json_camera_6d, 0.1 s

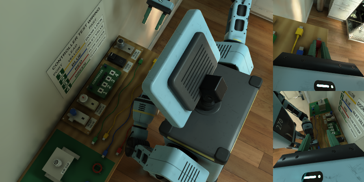R 64 -301 1272, -43 88 20, -86 -47 19, 55. L 150 -109 1565, 38 -42 83, 88 44 -18, 17. Base. Camera 1421, 1 -38 -92
{"right": {"position": [0.064, -0.301, 1.272], "rotation": [-0.260, 0.092, -0.961, -0.864, -0.467, 0.189], "gripper": 0.055}, "left": {"position": [0.150, -0.109, 1.565], "rotation": [0.289, -0.795, -0.533, 0.879, 0.441, -0.182], "gripper": 0.017}, "base": [0.000, 0.000, 0.000]}

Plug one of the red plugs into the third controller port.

{"right": {"position": [0.064, -0.301, 1.272], "rotation": [-0.260, 0.092, -0.961, -0.864, -0.467, 0.189], "gripper": 0.055}, "left": {"position": [0.143, -0.116, 1.529], "rotation": [0.258, -0.812, -0.523, 0.887, 0.414, -0.206], "gripper": 0.000}, "base": [0.000, 0.000, 0.000]}
